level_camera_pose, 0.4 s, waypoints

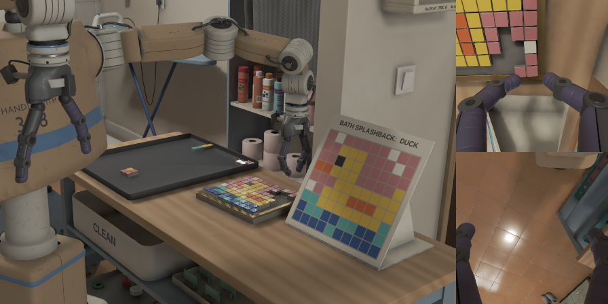R -259 330 951, 0 100 0, 44 0 90, 126, tips 0 -74 146, 0 74 147. L 182 590 1640, 0 100 0, 74 0 67, 24, tips 0 20 146, 0 -20 146. Base. Camera 688, 0 32 95, 100 -1 0
R435583488500600500544500590126t500500500i500500500 L546647660500600500574500567024t500500500i500500500 B500500500

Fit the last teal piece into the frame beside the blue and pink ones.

L546648660500600500574500567060t500524505i500475505
